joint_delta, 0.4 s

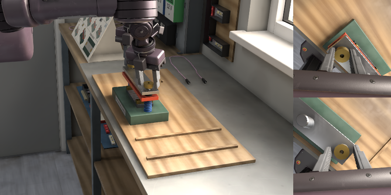R joints 99 33 -106 109 -62 -5 -59, 481 -44 145, 21 22 -95, 70 -71 0, 45. L joints 109 32 -119 101 -69 12 22, 481 148 141, 0 0 -100, 71 -71 0, 29. Torso joints 764. Base. Camera 60 -1318 698, 28 87 -41, 95 -30 3

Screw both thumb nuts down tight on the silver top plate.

R524376473370406627498500 L497500499500504496501471 T502 B500500500
